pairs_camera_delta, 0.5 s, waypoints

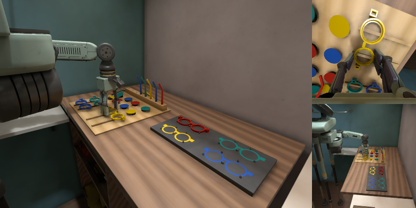R -206 21 737, -3 93 37, -56 29 -78, 55. Base. Camera 1135, 3 -93 -37

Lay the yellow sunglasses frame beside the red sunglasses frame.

position x=+31 y=-22 z=-25 grip=-6 | base forward=+0 left=+0 turn_left=+0.0
